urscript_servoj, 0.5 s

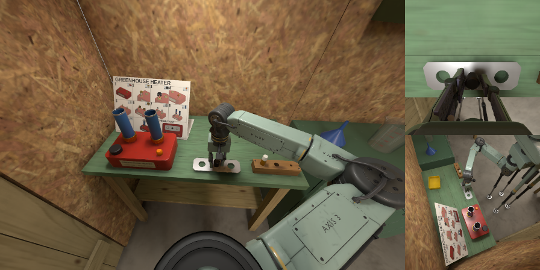R joints 65 96 -86 122 -83 90 -123, 631 -22 835, 0 0 -100, 1 -100 0, 34. Torso joints 618. Base. Head 5 43. Camera 239 7 1353, 73 6 -68, 9 -100 0
servoj([1.1296, 1.6811, -1.5064, 2.1370, -1.4437, 1.5668, -2.1382])
rq_move(182)
set_torso([0.618])
set_base([0.000, 0.000, 0.0000])
set_head([0.0866, 0.7438])

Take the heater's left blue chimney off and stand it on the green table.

servoj([1.0900, 1.7667, -1.3707, 2.1111, -1.3020, 1.6392, -2.0993])
rq_move(114)
